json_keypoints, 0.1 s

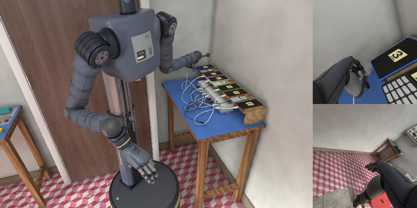R 340 -300 169, 0 0 -100, 99 17 0, 96, tips 15 -12 123, 21 106 124, 4 106 125, -13 107 122, -28 104 102. L -55 751 104, -8 14 -99, 80 -58 -14, 0, tips 18 -37 105, 18 -58 108, 7 -45 63, -10 -42 56, -22 -42 51. Base. Camera 752 -672 830, -55 64 -54, 78 62 -5
{"right": {"points": [340.4, -299.5, 289.1, 282.9, -309.8, 169.3, 397.2, -289.9, 168.9], "thumb": [15.0, -12.1, 123.0], "index": [21.1, 105.7, 124.2], "middle": [3.9, 106.4, 125.3], "ring": [-12.6, 106.8, 121.6], "little": [-28.2, 104.4, 102.2]}, "left": {"points": [-45.7, 734.2, 222.4, -47.0, 744.9, 102.5, -63.0, 756.6, 105.4], "thumb": [17.8, -37.2, 105.5], "index": [18.3, -57.9, 108.1], "middle": [6.7, -44.8, 62.5], "ring": [-10.1, -42.4, 56.3], "little": [-21.9, -41.7, 51.1]}, "base": [0.0, 0.0, 0.000]}

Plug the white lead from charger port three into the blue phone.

{"right": {"points": [340.6, -299.7, 289.0, 283.2, -309.9, 169.2, 397.4, -290.0, 168.8], "thumb": [14.9, -12.0, 123.1], "index": [21.1, 105.6, 124.3], "middle": [3.9, 106.3, 125.3], "ring": [-12.6, 106.7, 121.6], "little": [-28.2, 104.3, 102.2]}, "left": {"points": [-38.6, 734.1, 221.7, -41.1, 748.4, 102.2, -57.1, 759.9, 105.6], "thumb": [19.2, -51.7, 96.8], "index": [21.9, -42.0, 97.9], "middle": [6.7, -44.9, 62.4], "ring": [-10.6, -41.9, 56.8], "little": [-21.5, -41.6, 51.3]}}
